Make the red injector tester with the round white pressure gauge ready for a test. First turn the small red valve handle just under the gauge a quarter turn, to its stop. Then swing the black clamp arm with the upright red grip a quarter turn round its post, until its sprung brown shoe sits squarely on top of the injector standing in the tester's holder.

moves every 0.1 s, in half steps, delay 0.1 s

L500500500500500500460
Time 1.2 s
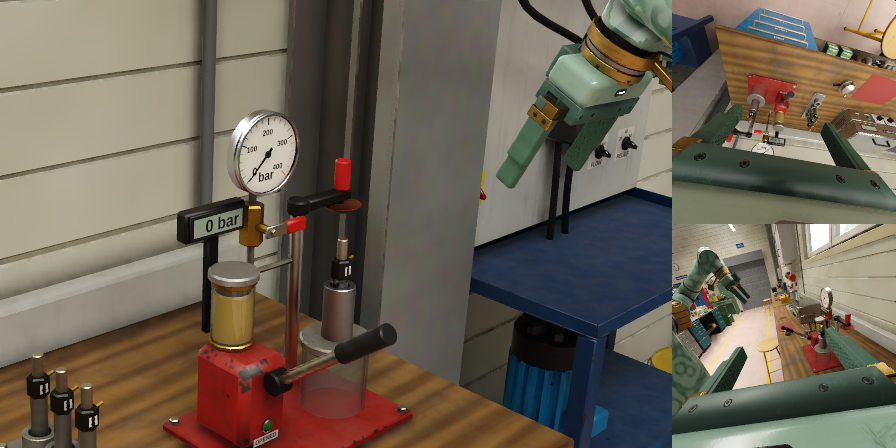C520 R615582630425507434434498575110e710626663 L557581518466590525433496426110e606561445

L495504509505500496460
L488510524513500490460
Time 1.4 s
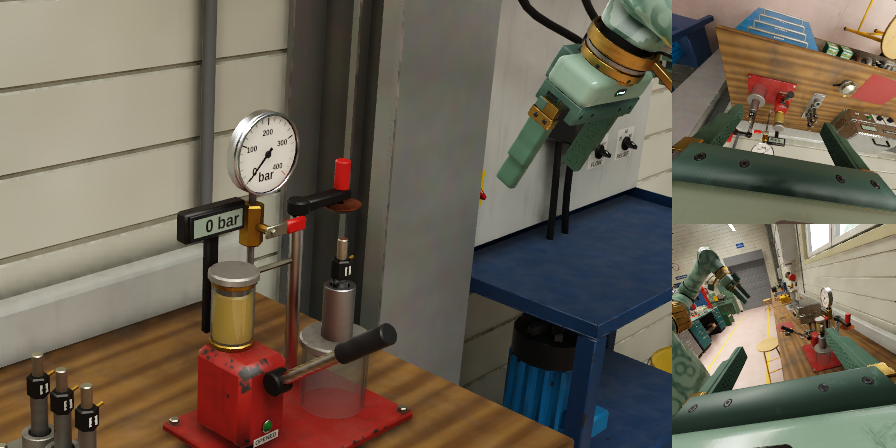C520 R615582630425507434434498575110e709626663 L557581518466590526433496426092e606561445

L481518538525500486467
L474524549531500486500
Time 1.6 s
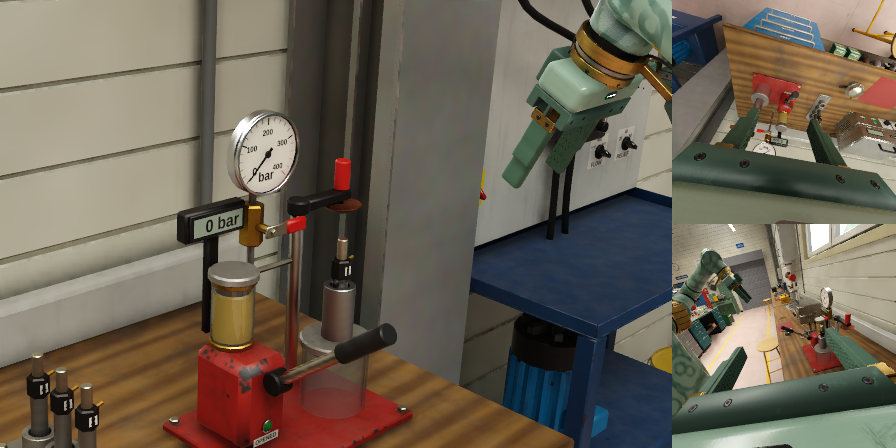C520 R615582630425507434434498575110e709626663 L556583521470590531433503426053e604562446

L473526552533498485500
L474528553535498486500
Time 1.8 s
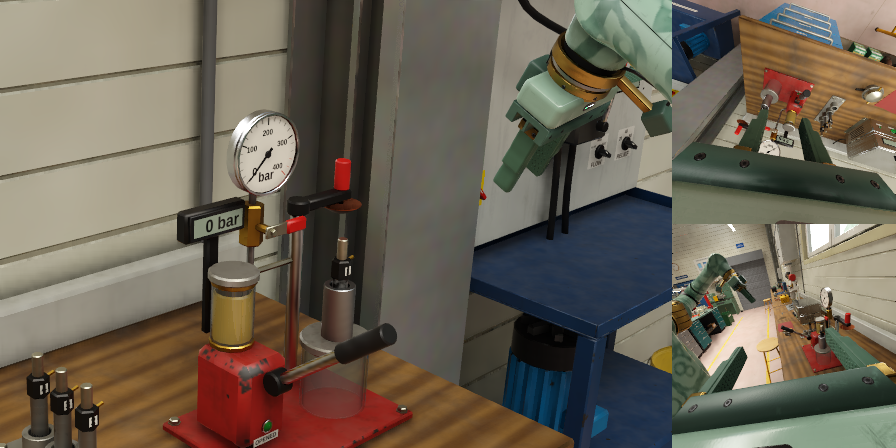C520 R615582630425507434434498575110e709626663 L553585526475587542434516427044e602565447

L472528554537496490500
L471530552538496492500
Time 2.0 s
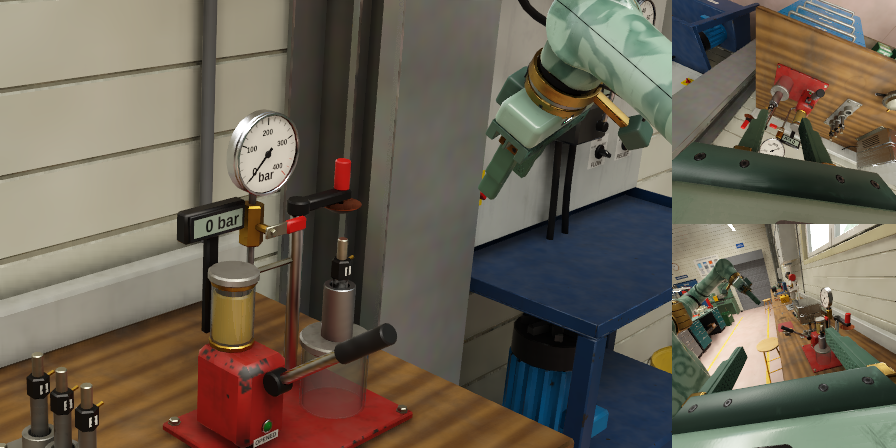C520 R615582630425507434434498575110e709626663 L550588532479583552436528429044e600567447

L471530552538494492500
L471532552538492493500
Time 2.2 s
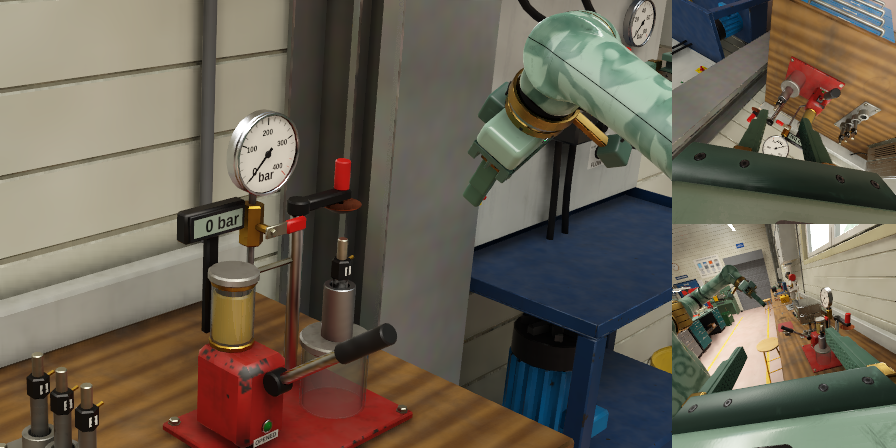C520 R615582630425507434434498575110e709626663 L547592537480576562438540432044e599569447

L471532550537490496500e493524503
L472530548537488496500
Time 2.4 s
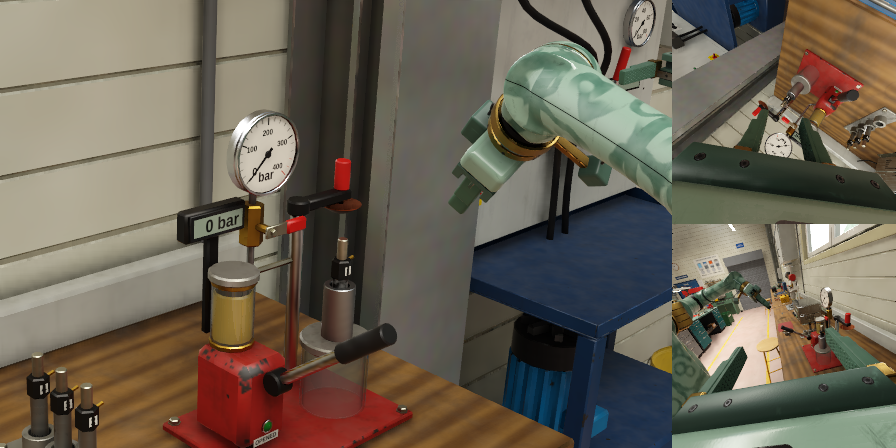C520 R615582630425507434434498575110e709626663 L543595543480567571441550437044e598570448

L472530548535486497500
L472532548536484499500
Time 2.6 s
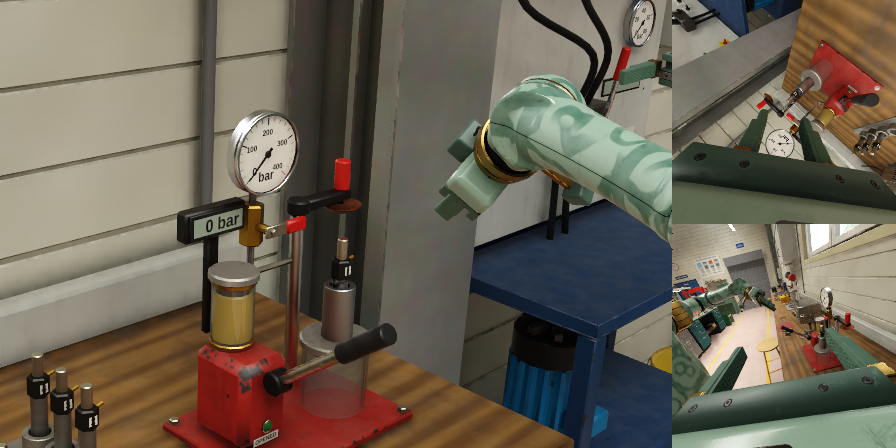C520 R615582630425507434434498575110e710626663 L540598548478558579445559441044e597573448

L471532546534482499500
L472530543533480497500
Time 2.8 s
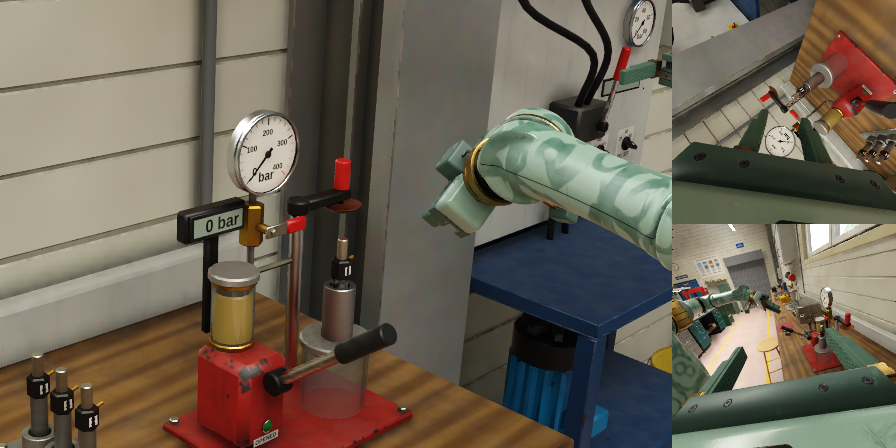C520 R615582630425507434434498575110e710626663 L537602553474548584448566446044e596574449

L475526536527482498500
L482518524519486499500
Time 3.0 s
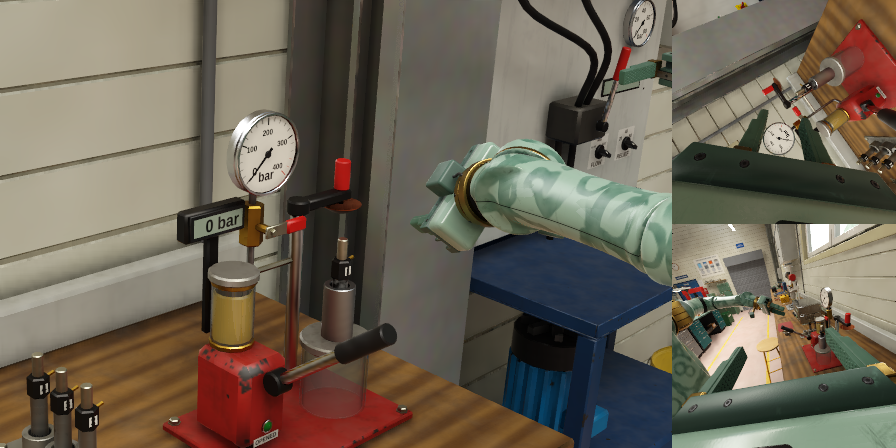C520 R615582630425507434434498575110e710626663 L534605557468538587453573451044e593575451

L488512518514488499500
R502498499 L489510515513490499500
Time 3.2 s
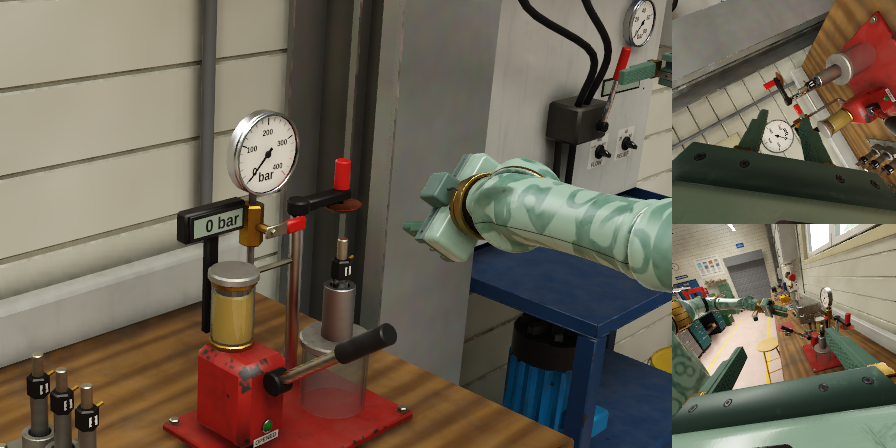C520 R615582630425507434434498575110e710626663 L532606560464533587456576453044e591575452

Re500500500 L489510515513490499500e476476516
Re500500500 L488512520514490499500e468466523
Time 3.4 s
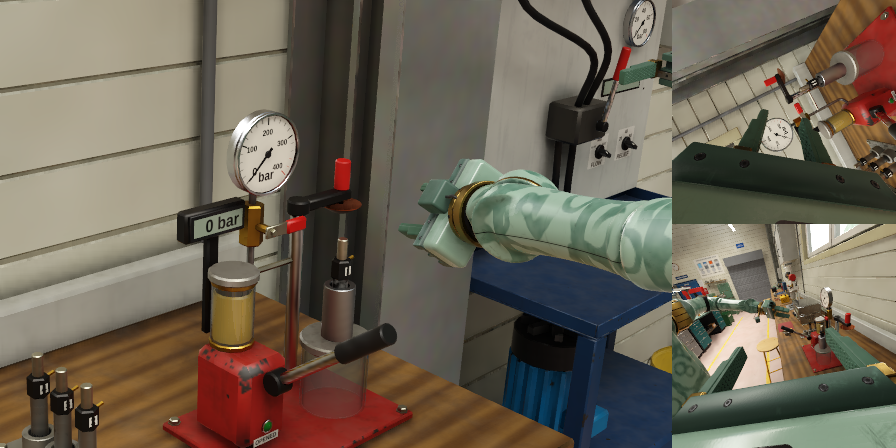C520 R615582630425507434434498575110e709626663 L531607561461529587457578455044e589574453

L486520525518486497500e463478532
L480522525520482496500e463502532
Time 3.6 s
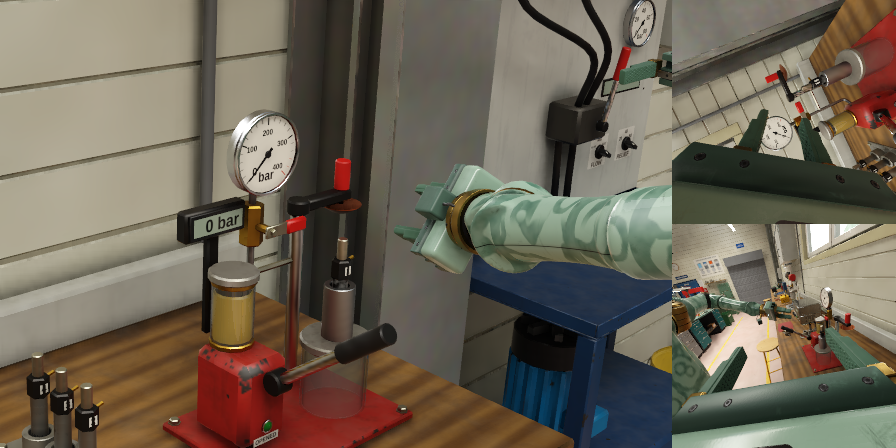C520 R615582630425507434434498575110e709626663 L530609564458525587460581458044e586571456

L476524527522478496500e461524533
L473528530525476492500
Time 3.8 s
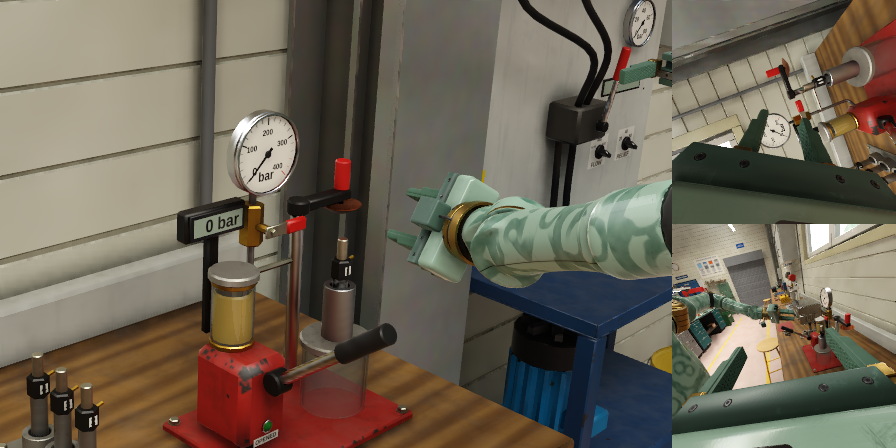C520 R615582630425507434434498575110e710626663 L527611566453519586464585461044e582570459

L471530531525474492500
L471526531524472490500
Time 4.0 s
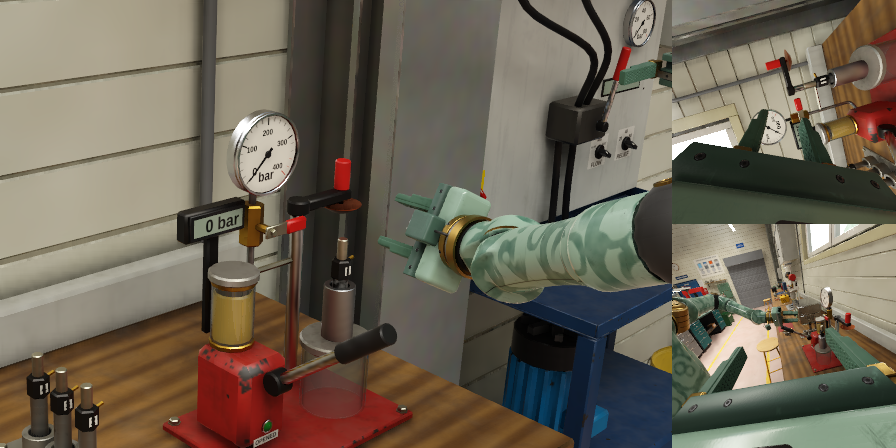C520 R615582630425507434434498575110e710626663 L524614570446513583470589467044e578574463

L473526530524472490500
L473524530525472488500e470550549
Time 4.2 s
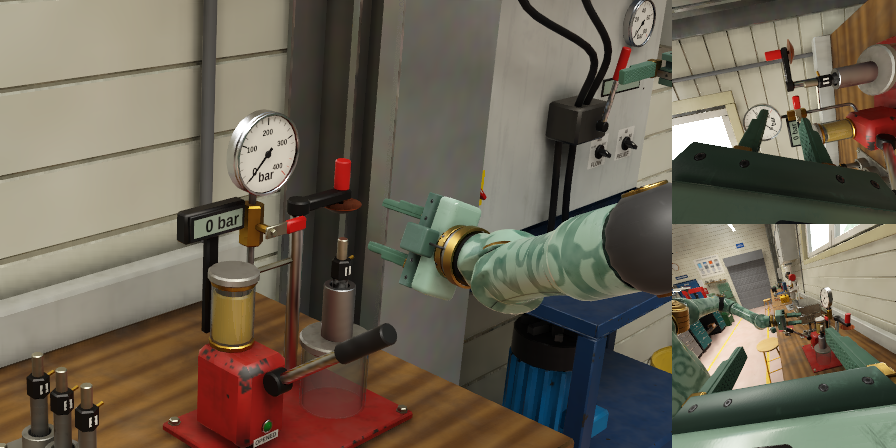C520 R615582630425507434434498575110e710626663 L521617573438508578476593472044e574578468

L471524529525474486500
L470524527525474486500
